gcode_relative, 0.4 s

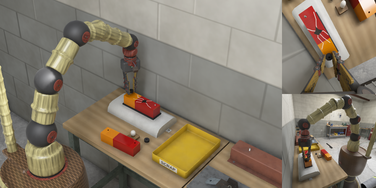R 649 128 138, 0 -1 -100, -93 36 0, 24. Camera -635 -1319 1460, 56 60 -57, 73 -68 0

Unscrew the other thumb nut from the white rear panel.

G91 G1 X-0.6 Y-1.2 Z1.2 A0.4 B-0.3 C51.6 S0.0
